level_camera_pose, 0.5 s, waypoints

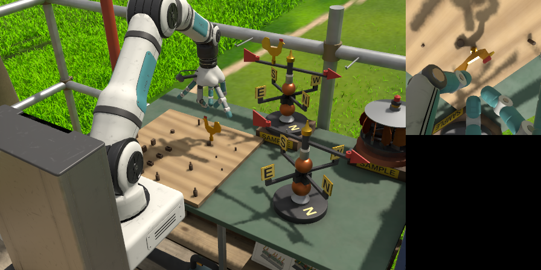R -10 739 1337, 0 100 0, 66 0 75, 19, tips 0 -18 147, 111 -36 130, 10 14 147, -11 15 146, -113 -36 129. Base. Camera 901, -3 54 84, 100 5 0
R497685584500600500566500575019t500500500i500500500m500500500r500500500l500500500 B500500500

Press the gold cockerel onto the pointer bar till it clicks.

R497688584501600500567500575020i502499498r500500501
